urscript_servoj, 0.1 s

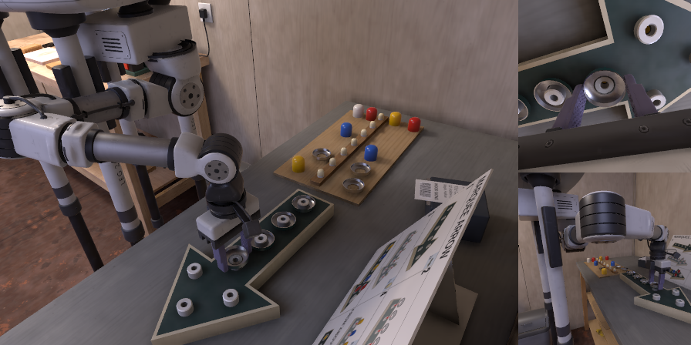R joints 105 100 -92 128 -83 82 -140, 523 -247 64, -1 0 -100, -29 -96 0, 52. Torso joints 611. Base. Camera 831 -654 597, -42 72 -56, 89 46 -7
servoj([1.8334, 1.7521, -1.6114, 2.2388, -1.4484, 1.4352, -2.4498])
rq_move(133)
set_torso([0.611])
set_base([0.000, 0.000, 0.0000])

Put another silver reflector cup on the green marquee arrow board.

servoj([1.8315, 1.7405, -1.6297, 2.2407, -1.4668, 1.4240, -2.4513])
rq_move(156)
